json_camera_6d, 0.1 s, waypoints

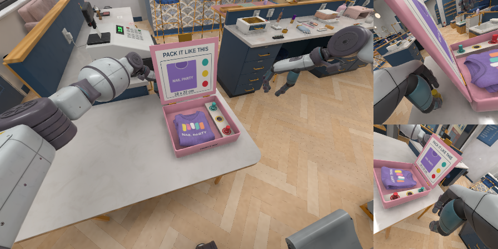R 387 -154 639, 0 62 78, -76 -50 40, 25, tips 21 35 154, 30 81 155, 6 81 154. L -119 -169 846, 15 72 68, -84 46 -30, 30, tips 21 -33 153, 30 -83 154, 6 -83 154. Base. Head -20 52. Camera 621, 0 -62 -79
{"right": {"position": [0.387, -0.154, 0.639], "rotation": [-0.644, 0.602, -0.472, -0.765, -0.504, 0.401], "gripper": 0.025, "thumb": [0.021, 0.035, 0.154], "index": [0.030, 0.081, 0.155], "middle": [0.006, 0.081, 0.154]}, "left": {"position": [-0.119, -0.169, 0.846], "rotation": [0.524, 0.527, -0.669, -0.839, 0.456, -0.297], "gripper": 0.030, "thumb": [0.021, -0.033, 0.153], "index": [0.030, -0.083, 0.154], "middle": [0.006, -0.083, 0.154]}, "base": [0.000, 0.000, 0.000], "head": [-0.349, 0.906]}

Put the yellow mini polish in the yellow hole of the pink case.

{"right": {"position": [0.387, -0.154, 0.639], "rotation": [-0.644, 0.602, -0.472, -0.765, -0.504, 0.401], "gripper": 0.025, "thumb": [0.022, 0.035, 0.154], "index": [0.030, 0.081, 0.155], "middle": [0.006, 0.081, 0.154]}, "left": {"position": [-0.119, -0.169, 0.845], "rotation": [0.533, 0.521, -0.667, -0.833, 0.462, -0.304], "gripper": 0.023, "thumb": [0.021, -0.037, 0.153], "index": [0.030, -0.081, 0.154], "middle": [0.006, -0.080, 0.154]}, "base": [0.000, 0.000, 0.000], "head": [-0.347, 0.907]}
